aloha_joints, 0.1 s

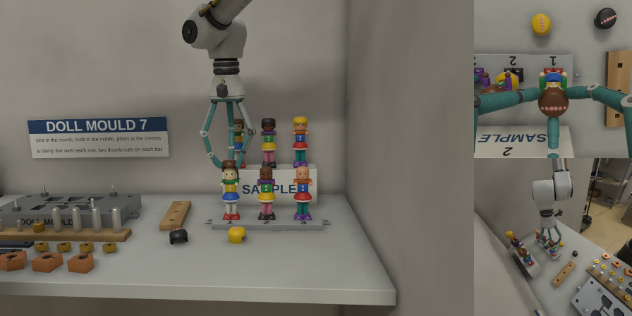R joints 37 93 -69 122 73 -62 -8, 353 -506 150, 1 0 -100, 74 67 1, 34, tips 0 -23 199, 21 12 199, -21 12 199. Torso joints 531. Base. Camera -541 -339 344, 96 -20 -20, -21 -98 -3
[0.639, 1.617, -1.196, 2.122, 1.277, -1.079, -0.146, 0.20, 0.000, -0.023, 0.199, 0.021, 0.012, 0.199, -0.021, 0.012, 0.199, 0.531, 0.000, 0.000, 0.000]

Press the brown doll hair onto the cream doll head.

[0.627, 1.604, -1.206, 2.108, 1.258, -1.062, -0.140, 0.11, 0.000, -0.017, 0.198, 0.012, 0.007, 0.197, -0.012, 0.008, 0.197, 0.531, 0.000, 0.000, 0.000]
